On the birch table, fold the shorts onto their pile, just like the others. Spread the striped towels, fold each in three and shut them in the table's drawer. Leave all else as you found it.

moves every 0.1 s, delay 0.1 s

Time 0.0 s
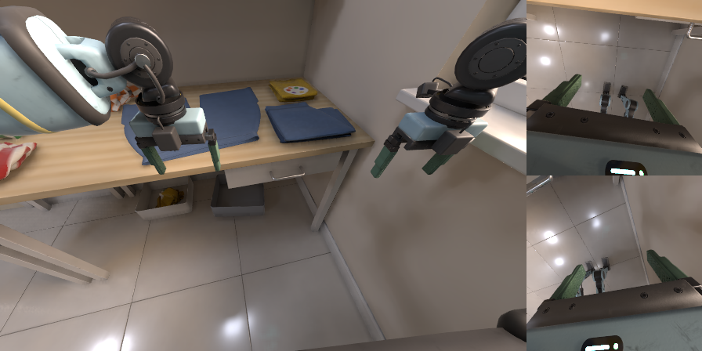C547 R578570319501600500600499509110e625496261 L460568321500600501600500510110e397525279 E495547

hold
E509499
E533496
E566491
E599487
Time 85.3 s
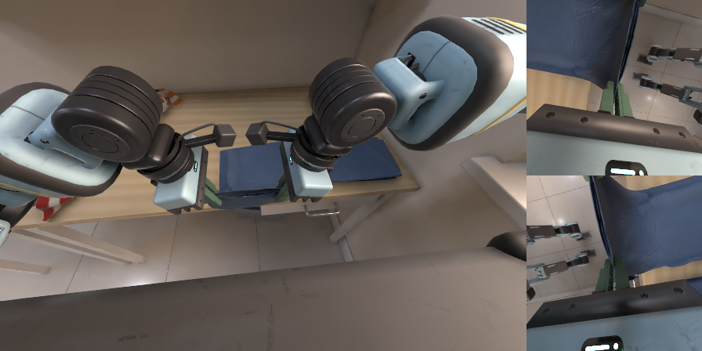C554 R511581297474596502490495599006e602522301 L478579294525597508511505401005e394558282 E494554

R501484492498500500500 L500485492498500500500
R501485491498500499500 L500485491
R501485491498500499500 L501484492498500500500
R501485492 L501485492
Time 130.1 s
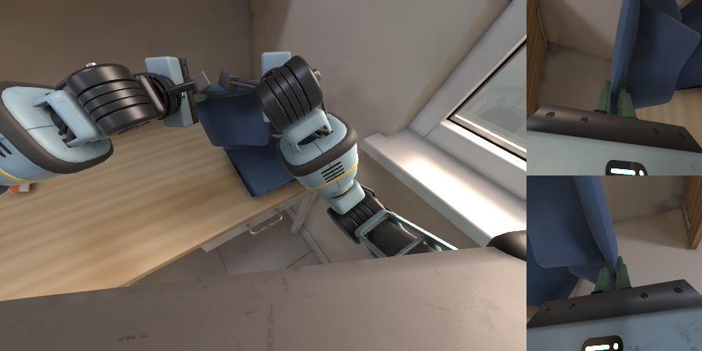C554 R505555358491540591496408540008e554593291 L467554354526539589504591459012e385553276 E494554

hold
hold
L500500500
hold
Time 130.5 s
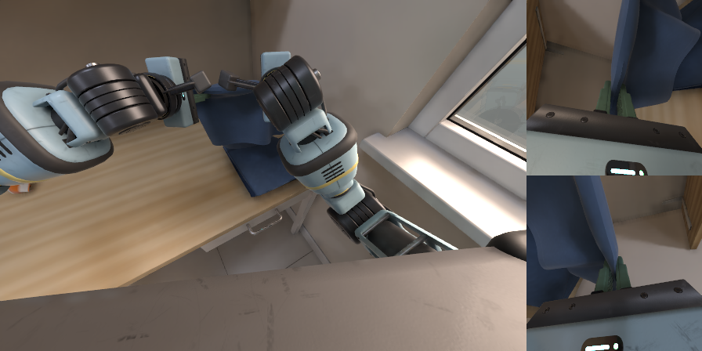C554 R505555358491540591496408540008e554593291 L467554354526539589504591459012e385553276 E494554

hold
hold
hold
hold
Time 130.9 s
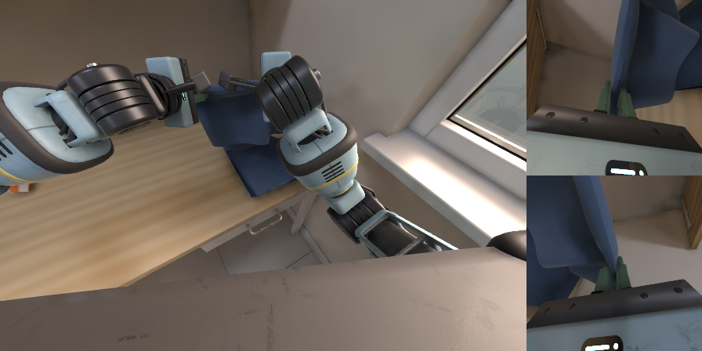C554 R505555358491540591496408540008e554593291 L467554354526539589504591459012e385553276 E494554

hold
hold
hold
hold
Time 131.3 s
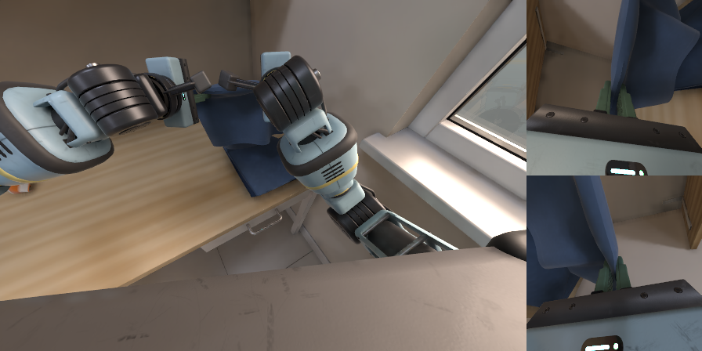C554 R505555358491540591496408540008e554593291 L467554354526539589504591459012e385553276 E494554

hold
hold
hold
hold
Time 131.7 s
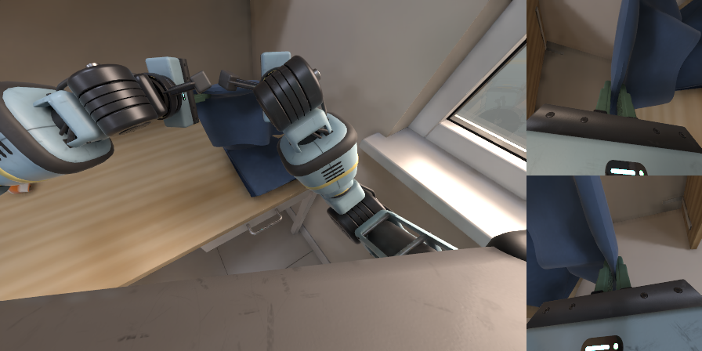C554 R505555358491540591496408540008e554593291 L467554354526539589504591459012e385553276 E494554

hold
hold
hold
hold
hold
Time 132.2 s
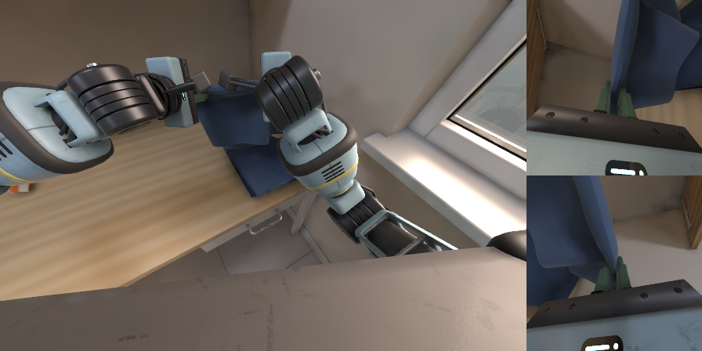C554 R505555358491540591496408540008e554593291 L467554354526539589504591459012e385553276 E494554

hold
hold
hold
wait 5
R500500507500498500500 L501500505500498500500
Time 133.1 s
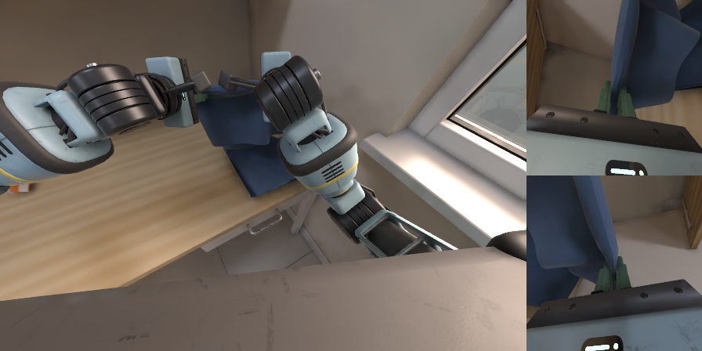C554 R505555358491540591496408540008e554593291 L467554354526539589504591459012e385553276 E494554

R500500516500496500500 L502500511500496500500
R501499525500494500500 L503500516500493500500
R500499530499492500500 L504500520499492500500
R500500531499491501500 L504500521499491500500
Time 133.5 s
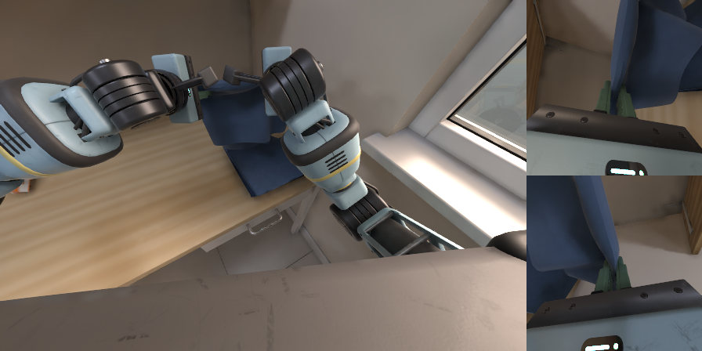C554 R505555364486541590493409540008e556592293 L468554358520539590506591459012e389553279 E494554

R500500531500491501500 L504500521500491500500
R500500532500491500500 L504500521500491500500
R501499532500491500500 L503500521500491500500
R501499532500491500500 L503500521500491499500
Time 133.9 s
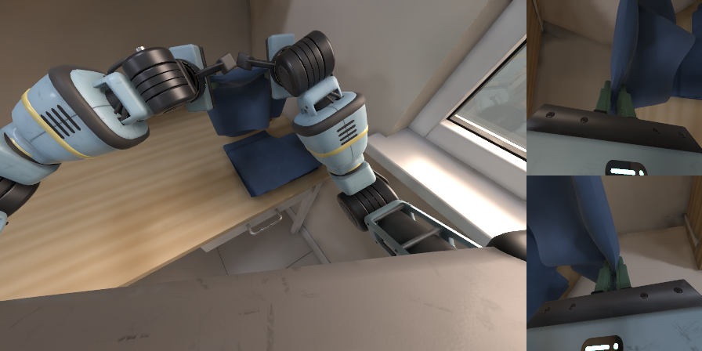C554 R505556379474542587488409540008e560587296 L469554368508540591512590459012e398553286 E494554

R500499531500491500500 L504500521500491499500
R500499531499491500500 L504500521500491500500
R500499531499491500500 L504500520500491500500
R500499526500492500500 L503500516500493500500
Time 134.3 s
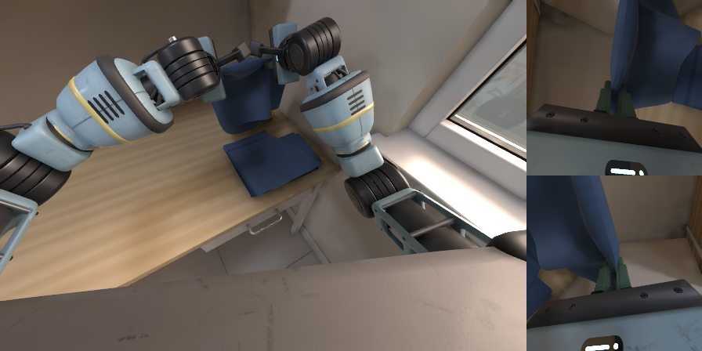C554 R505556393463543582482410540008e562580301 L471554377496541591518590461012e409552291 E494554

R500500518500494500500 L502500511500495500500
R500499509 L500499506
L500499501500499500500
hold
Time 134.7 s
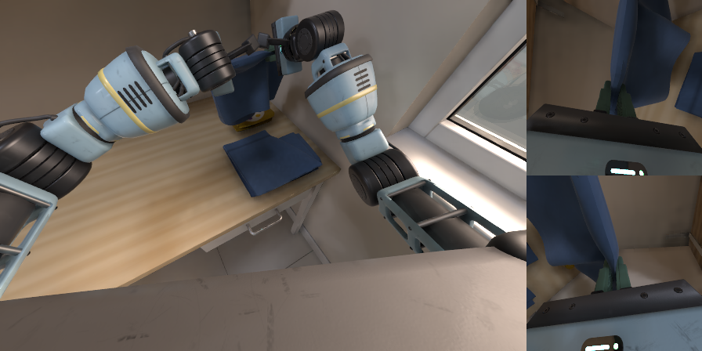C554 R505556401456544578479410539008e562574304 L472554383489541591522590462012e415551293 E494554

hold
hold
L499500500
Le498496500
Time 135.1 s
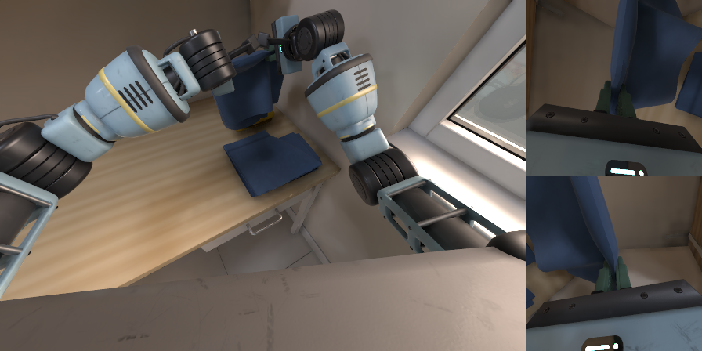C554 R505556401456544579479410538008e562574304 L472554383489541590522590462012e415551293 E494554

hold
hold
hold
hold
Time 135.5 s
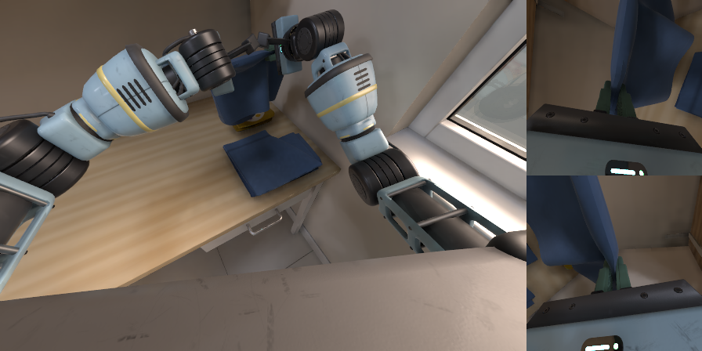C554 R505556401456544579479410538008e562574304 L472554383489541590522590462012e415550293 E494554

hold
hold
hold
hold
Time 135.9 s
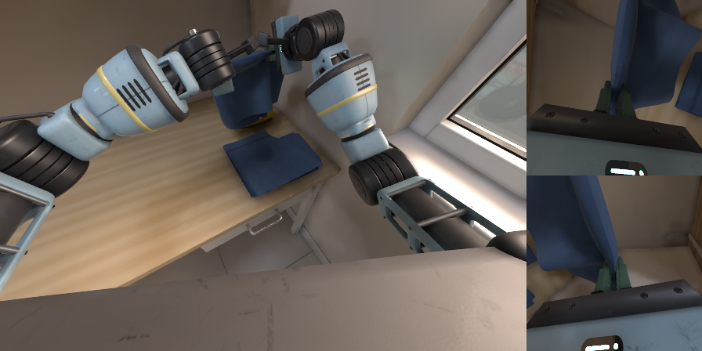C554 R505556401456544579479410538008e562574304 L472554383489541590522590462012e415550293 E494554

hold
hold
hold
hold
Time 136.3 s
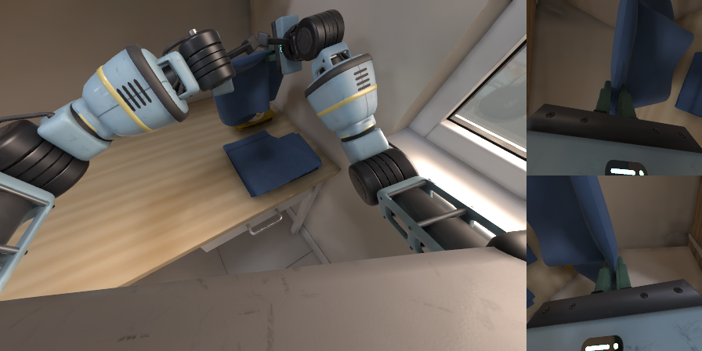C554 R505556401456544579479410538008e562574304 L472554383489541590522590462012e415550293 E494554

hold
hold
hold
hold
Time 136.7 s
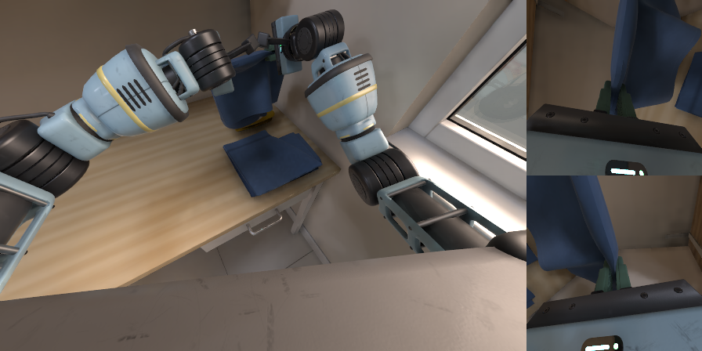C554 R505556401456544579479410538008e562574304 L472554383489541590522590462012e415550293 E494554

hold
hold
hold
hold
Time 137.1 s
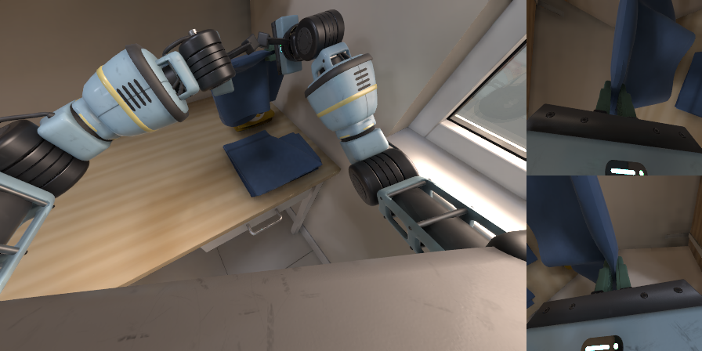C554 R505556401456544579479410538008e562574304 L472554383489541590522590462012e415550293 E494554

hold
hold
hold
hold
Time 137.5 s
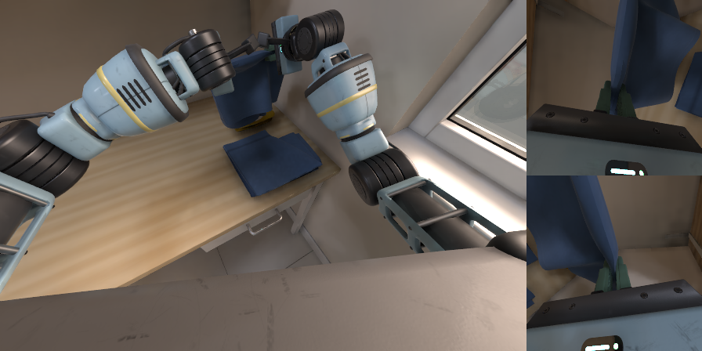C554 R505556401456544579479410538008e562574304 L472554383489541590522590462012e415550293 E494554

hold
hold
hold
hold
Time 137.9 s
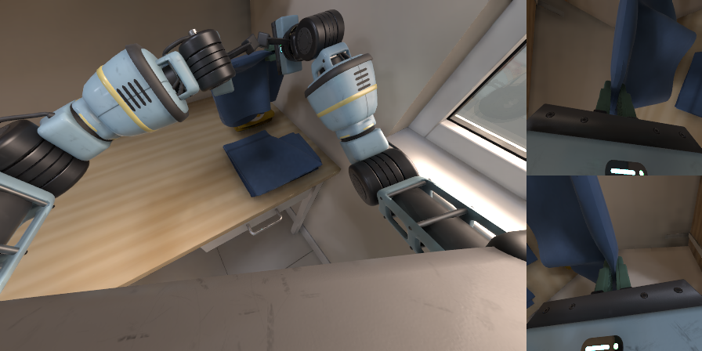C554 R505556401456544579479410538008e562574304 L472554383489541590522590462012e415550293 E494554

hold
hold
R501505499 L500505499
R501510499 L501510499
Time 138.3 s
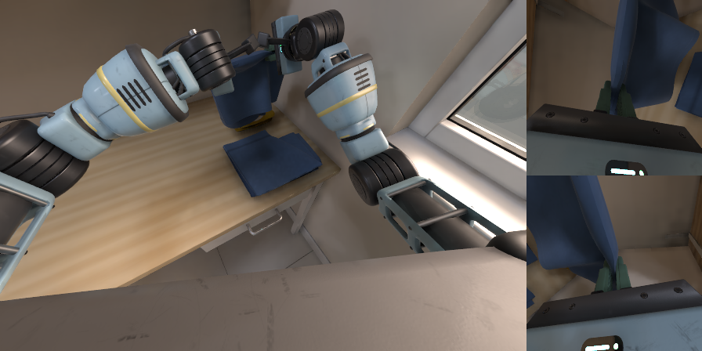C554 R505556401456544579479410538008e562574304 L472554383489541590522590462012e415550293 E494554

R502515498 L502515498
R502517496 L502517496
R503520495 L502520494
R503518495 L503519494
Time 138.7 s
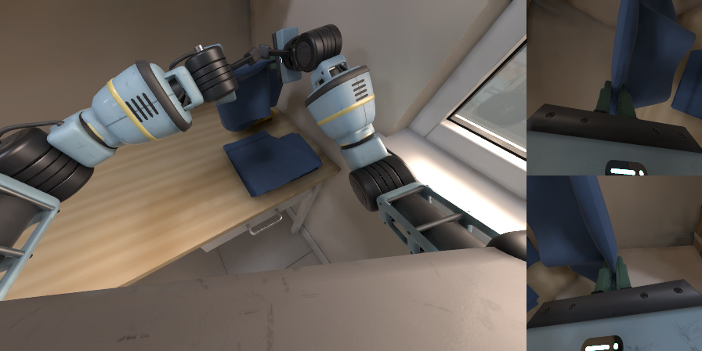C554 R506562400456544579479410538008e564579302 L472560382489541590522590462012e415554293 E494554

R504518494e503515491 L503518494
R504518493 L503517493
R504517493501500500500 L503517492
R505516492 L504517492501500501500
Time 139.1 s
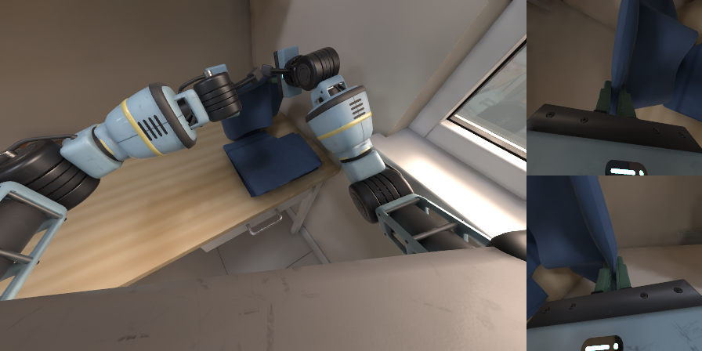C554 R507570397456544579479410538008e565585298 L474569379489541590522590462012e414559292 E494554

R505516491501500501500 L505516491
R506516491 L506516490
R507516490501500501500 L506515489501500500500
R506514489 L506515488
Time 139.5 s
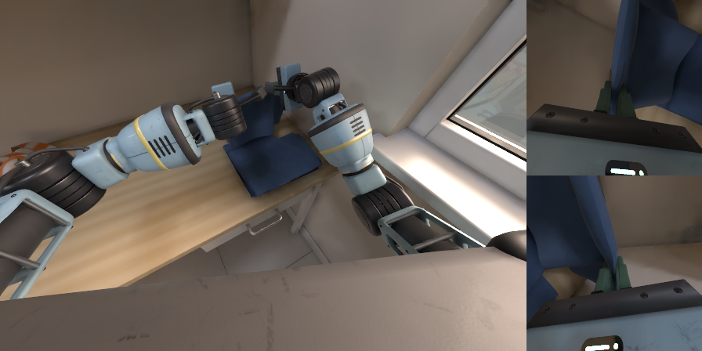C554 R509578394456543579479409537008e569592293 L476576375489540591521590463012e415563291 E494554

R507514488501500500500 L506515487501499501500e501507498
R508513487501500500500 L506514487
R507512489 L506511489501500501500
R505508492 L505507491
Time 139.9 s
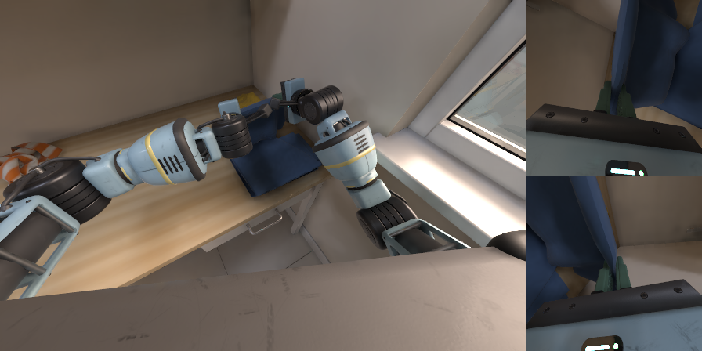C554 R512584388456541580480409536008e573598288 L479583370488539591520591464012e415567290 E494554

R503504496 L502504495
R501501499
hold
hold
hold
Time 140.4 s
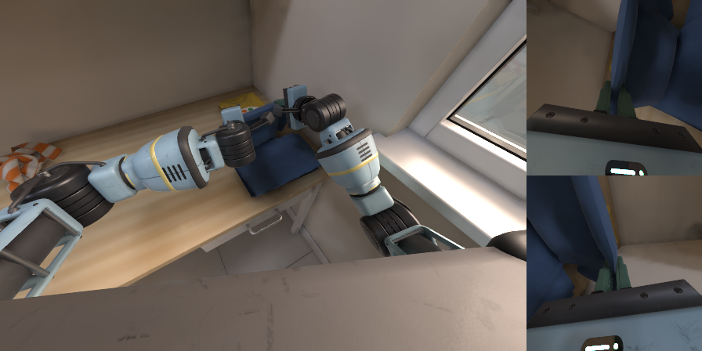C554 R514587386456541580480409536008e575600286 L480585368488538592520591464012e416569289 E494554

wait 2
R502502496501500501500 L502503496
R505505492 L504506492501500500500
R508509488502500501500 L507508487502500501500
R509510486e508513483 L508509485
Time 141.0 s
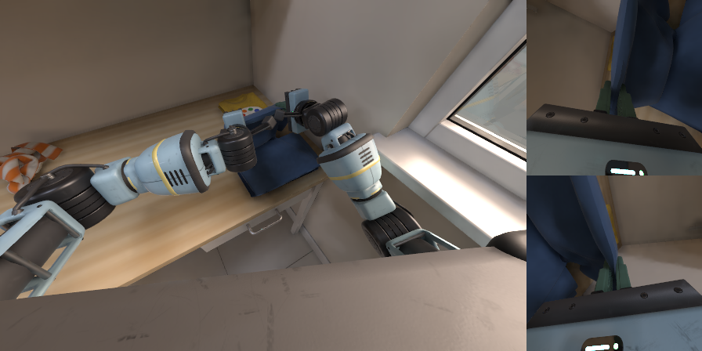C554 R515588384455540580481408535008e576602284 L482587365488537592520592465012e416570289 E494554

R509512484502500501500 L508512484502500501500
R509512484 L508512484502500501500
R509513485502500501500 L508512484502499501500
R509512485 L508512484502499501500
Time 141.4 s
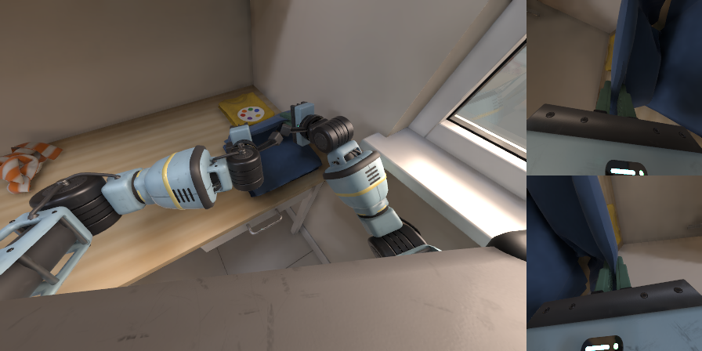C554 R519593377455537581482407532008e580607276 L486592358488535593518593468012e418574288 E494554

R509512485502500501500 L508512484502500501500e506506499
R509512485502500501500 L508512484502500501500
R509513485502500501500 L508512485502500502500
R509513486503500501500 L508512484502500502500
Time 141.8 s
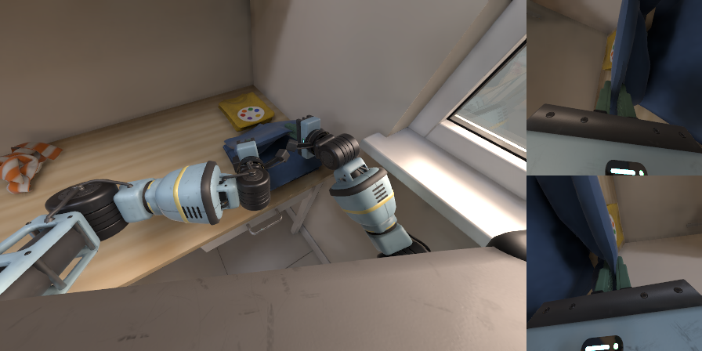C554 R523599369454533582484406529008e586612265 L490598351487531594516594471012e422579286 E494554

R509513486503500502500 L508512484503500501500
R509513486503500502500 L508513485503499501500
R509513486503500501500 L507513485503499502500
R509514486503500501500 L507513485503500502500
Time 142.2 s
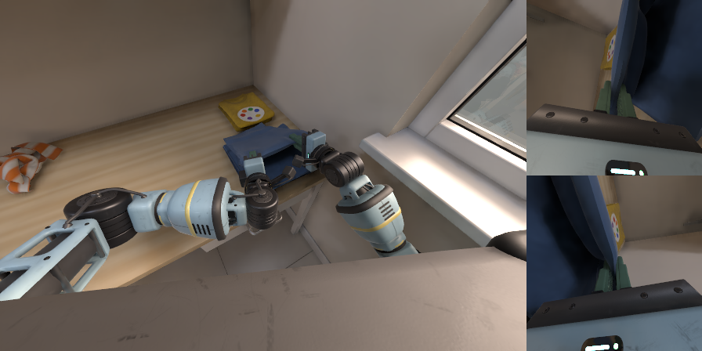C554 R526604363453529583486404526008e589615258 L493603345486528595515596475012e424582285 E494554

R509513486503500502500 L508513485503500502500
R509513486503500502500 L507513485503500502500
R509514486504501502500e504505476 L507514485503500502500
R509514487504501502500e503504477 L507514486503500502500
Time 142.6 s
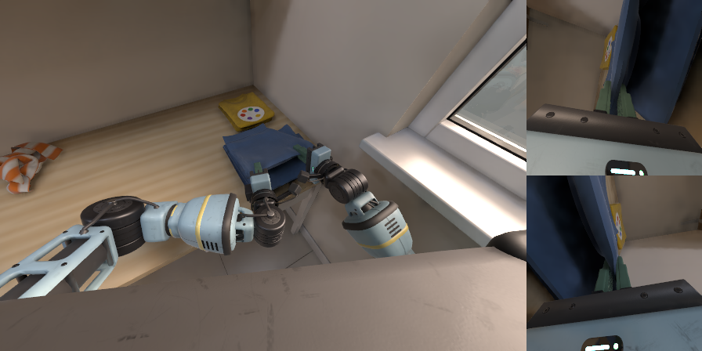C554 R530610357452525584488403522008e594617248 L497609338486523596512597479012e428587283 E494554

R507511490e504502483 L506512488
R506508493502500501500e504500488 L504508491502499501500
R504505496 L502505495
hold
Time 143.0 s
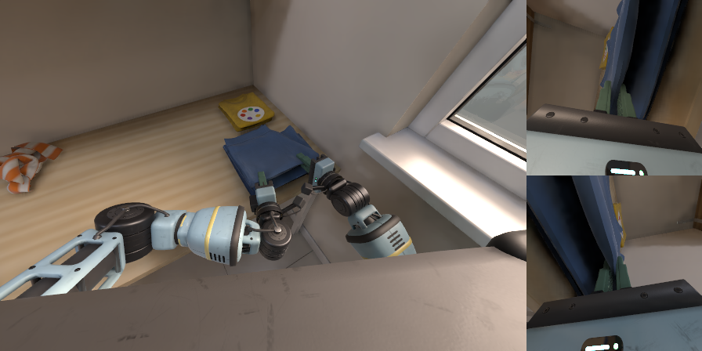C554 R532615352452521585490402518008e595618240 L499614334485519597510598482012e432590281 E494554

L499500500
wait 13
R502502498 L500503497
R504505496 L502506494
R505506495 L503506493
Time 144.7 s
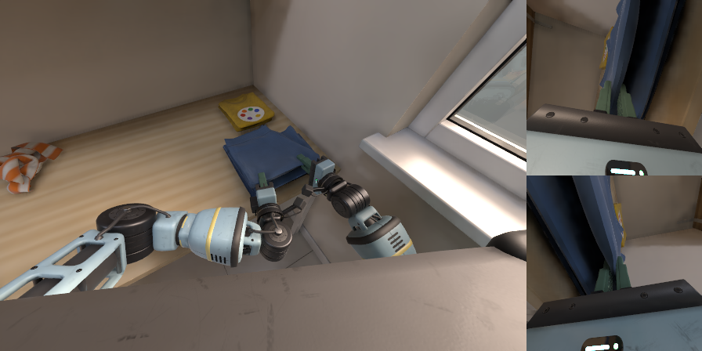C554 R533616352452521585490402518008e596618239 L500614333485519597510598482012e433591280 E494554

R504506495 L503506494
R503504497 L501504496
hold
hold
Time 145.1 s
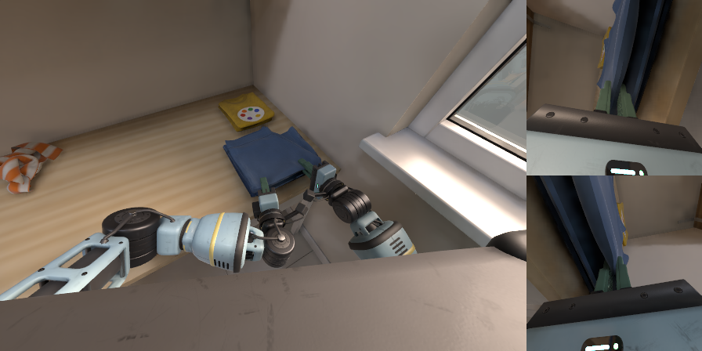C554 R534618349452520585490402518008e597618236 L501617331485519597510598482012e434593279 E494554

hold
hold
R501499501500500500507 L499500500500500500504
R501499501500500500510 L499499500500500500510
R501498501500500500505 L499498500500500500503e499496503
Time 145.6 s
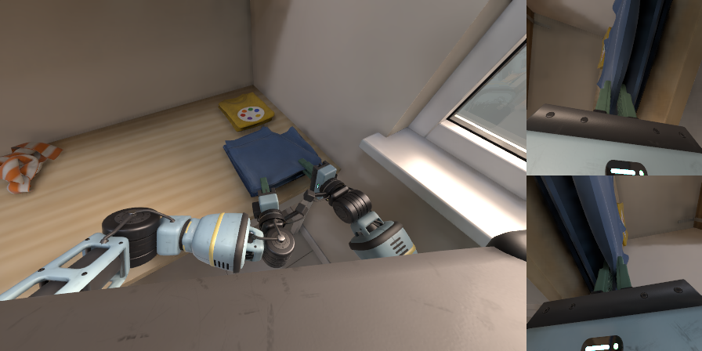C554 R534618349452520585490402518017e597617236 L501617331485519597510598482021e434593279 E494554

R500498500500500500505 L500498500500500500503
R500498500 L500498500
R500498500500500500510 L500498500499500500508
R501499499
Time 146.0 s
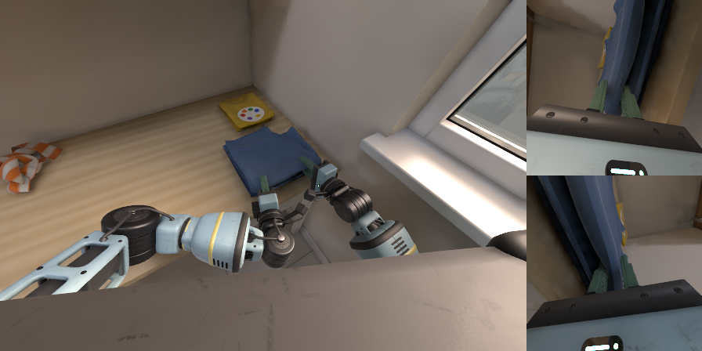C554 R534617349452520585490402518028e598617237 L501615331485519597510598482033e434592280 E494554

R501500498 L501501498500500500500
R503500495 L503500494
R505500491 L506501490
R507500487 L508501487
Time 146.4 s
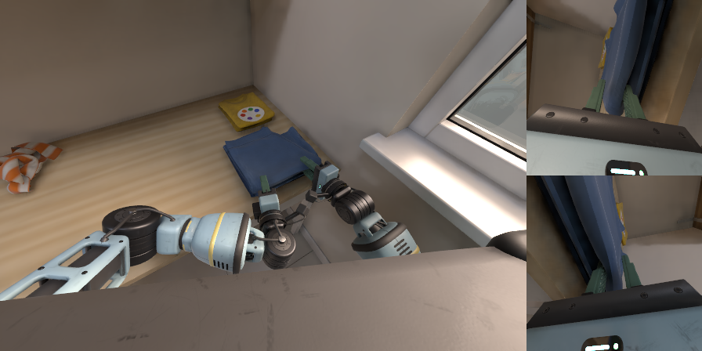C554 R536617347452521585490402518028e599617234 L502615329485519597510598482032e435592280 E494554

R508501485 L509501484
R508500485 L510501483e508510493
R509500484499501499500 L509499484499500499500e507514489
R509498484498500499500 L508497484498500499500e506515486
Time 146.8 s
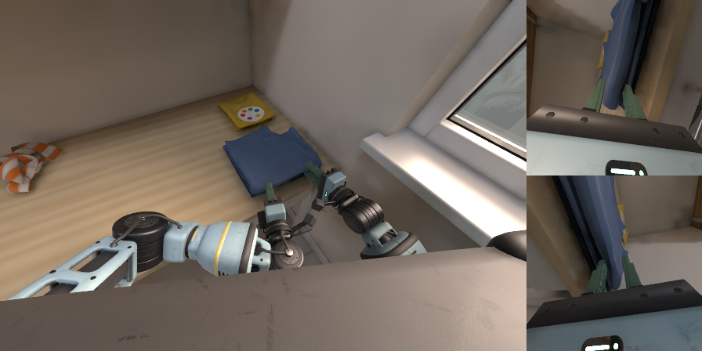C554 R539617340453521585490402519028e603615227 L506616322485520597511598481033e438597276 E494554

R508496484498500499500 L509495484498500499500e507514485
R508496486 L508496487e507512488
R506497489499500499500 L506497490499500500500e506509491
R503498495 L503498494
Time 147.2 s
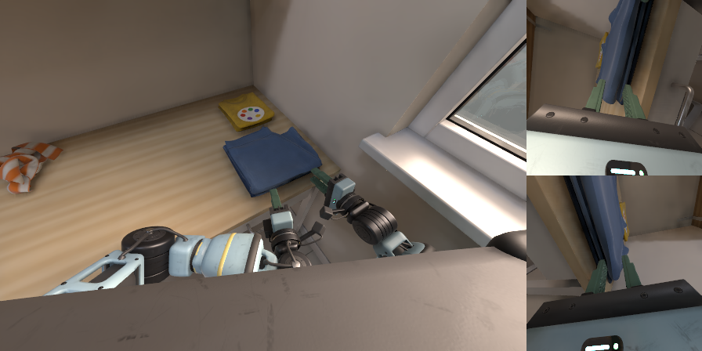C554 R542616335453524585489403521028e606614223 L509614316485522596512597479033e441601272 E494554

hold
hold
hold
R500504495499500500503 L494494504497499498504e494503497
R501508489498500500509 L486489508494498497511e488507493
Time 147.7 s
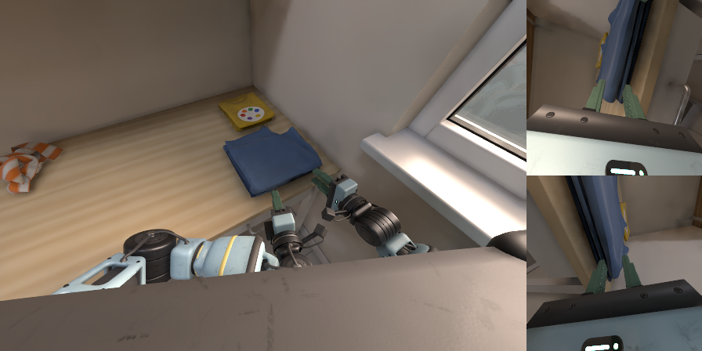C554 R543615334453524585488403521028e607613222 L510614315485523596512597479033e442602271 E494554

R501512484498500499500 L479485512491498496500e484509489
R500515482497500498506 L474481514489498495508e484510487
R499516481497500498500 L471481514489497495500e487510486
R498516482497500498506 L470483512488497495508e489506490
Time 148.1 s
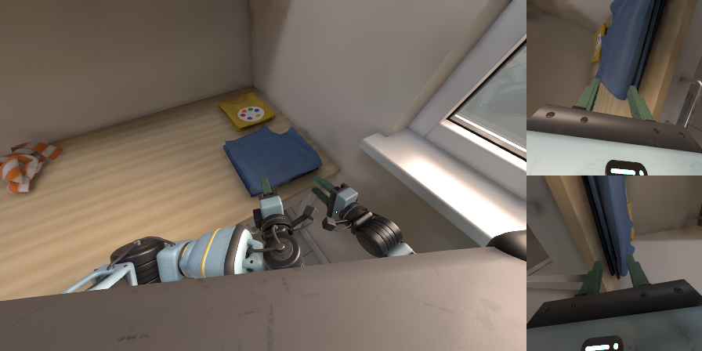C554 R543620327453528584487404524043e607612215 L501607320485536592518593467052e435606266 E494554

R497515484497500498500 L471487509488497495500
R495515487497500498500 L471491508489497496500
R493514490497500499500 L470495506492498496500
R492513491 L469496504494499497503
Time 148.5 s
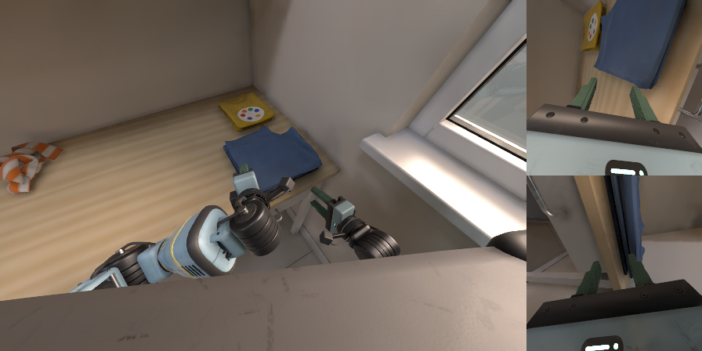C554 R542627320454533582484406529049e605612209 L488601324484553583527583452060e430607264 E494554

R491513492499500499500 L469498503495500498500
R490513492499500499503 L469498503496500498500
R489512492499500499500 L468498503496500497500
R488512491 L467498502496500498500
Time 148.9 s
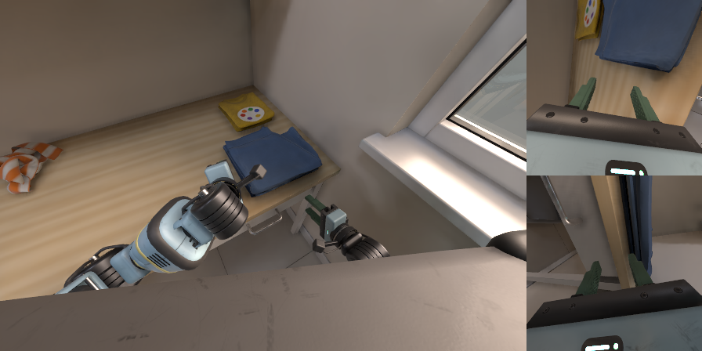C554 R538633316454535582483406531052e601613205 L474600326486560579530578445063e420606261 E494554

R487512491499500500500 L466499501496500498500
R487512492498500500500 L466499501496500498503e471494490
R486511492 L465499500496499498500e471492489
R485511492499500499503 L464499498496499498500
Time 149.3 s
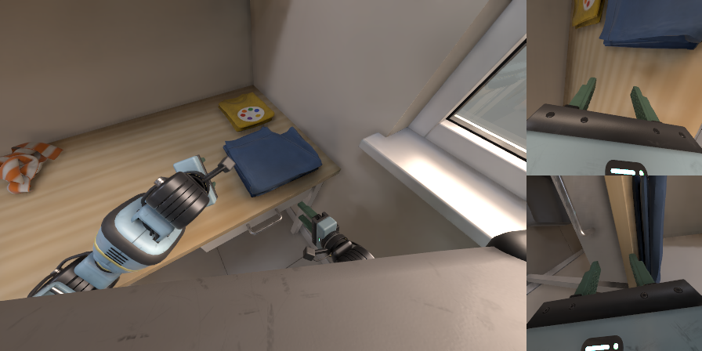C554 R532638313455537581482407532052e595614202 L459599326488566575533573441065e407604257 E494554

R485511491499500499500 L464500497496500497500
R484511491499500499500 L463500497496500497500
R483510492499500499500e478503491 L462500496496500498500
R483510492 L462499494496500498503
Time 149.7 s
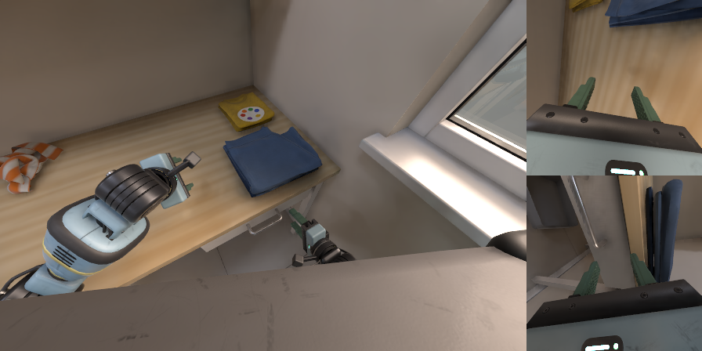C554 R525643309455539580481408534055e588616198 L443599325491571570536568436066e394601249 E494554

R482510491499500500500 L461500492495500498500
R481509491498500500500 L460500492495500498500
R480509491 L459501491496500498500
R480509492499500499500 L460501489496500498500
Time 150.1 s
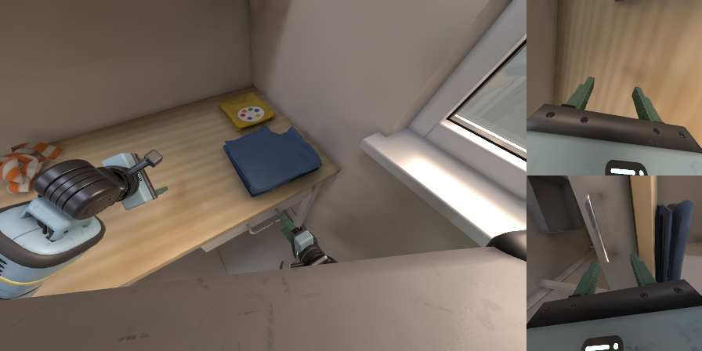C554 R517647305455540580481409535055e579616195 L426598322493576565538562432069e382595239 E494554

R482507493 L467500490497500498500
R487505495 L476500492498499498500
R494502497499500500500 L487500496
L496500499
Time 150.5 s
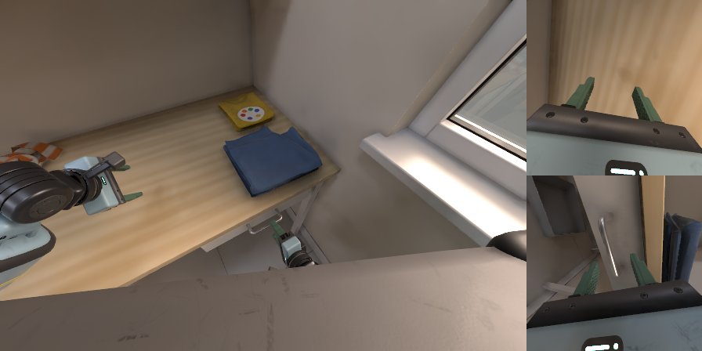C554 R509650301455542579480409536055e571616192 L411598318496579562540558429069e372586226 E494554

R500500500
hold
hold
R499502502
R497503505500500500495
